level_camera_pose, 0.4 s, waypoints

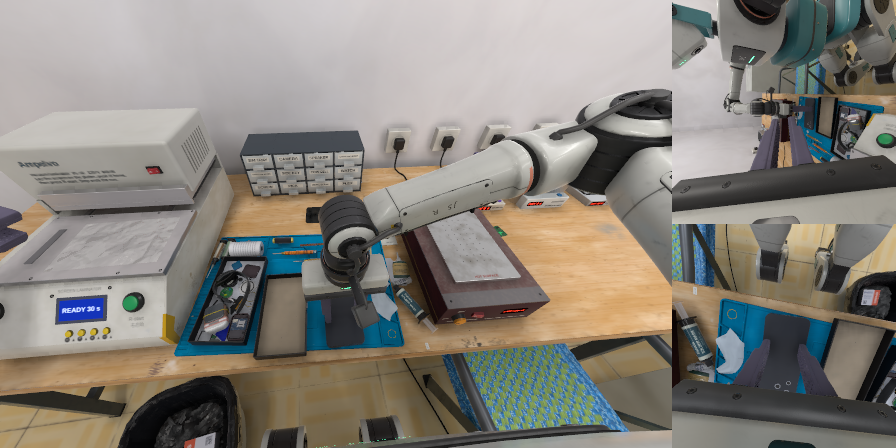R 14 456 189, 0 100 1, -99 1 -12, 48. L -332 160 149, 91 42 -7, -42 88 -23, 16. Base. Head -5 46. Camera 487, 0 72 70, 100 0 0
R503614297500600501401501488048 L417540287591542493458588477016 B500500500 E500500

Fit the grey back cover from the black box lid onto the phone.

R503613304500600500400500490016 L417540287590543494457587476016
